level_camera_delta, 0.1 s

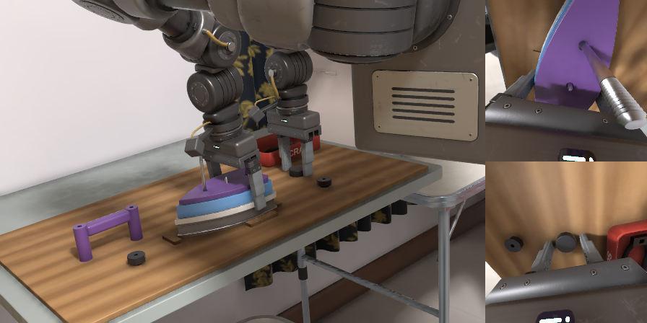R 69 430 1233, 0 100 0, -65 0 76, 52. L -50 413 1059, 9 99 8, -65 0 76, 103. Base. Camera 1237, -3 31 95, 99 10 0

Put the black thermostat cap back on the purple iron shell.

R500500500500500500460 L500500500500500501507 B500500500
